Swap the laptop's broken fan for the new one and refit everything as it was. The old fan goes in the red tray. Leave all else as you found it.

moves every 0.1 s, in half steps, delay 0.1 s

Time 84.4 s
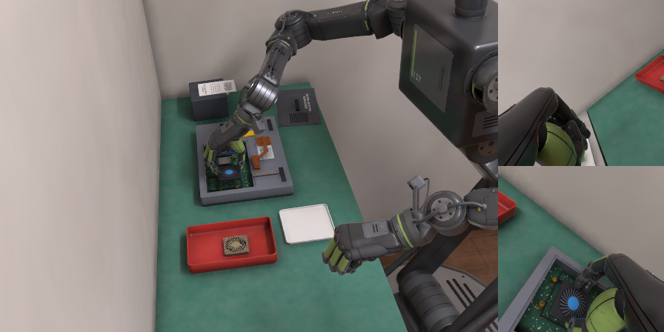C537 R470732556502600501401502490041t514519624i523573625m506575625r490542556l478542551e518673631 L525700433458591500591542500000t522456581i517452625m506456574r490460566l478461560e637645415

hold
hold
hold
R499502504499500502500
R497506503
R497510503
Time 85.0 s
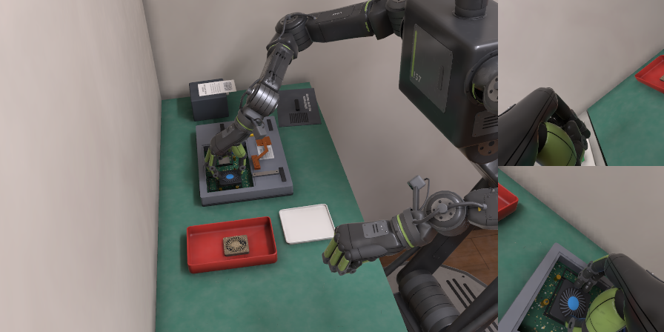C537 R470736555501600501401501490041t514519624i523573625m506575625r490542556l478542551e518675630 L525700433458591500591542500000t522456581i517452625m506456574r490460566l478461560e637645415

R499510502
hold
hold
hold
Rt502510499i500497500m500495499r500501500l500500501
R501496503t501501500i500504501m500502500r500499504l500500503
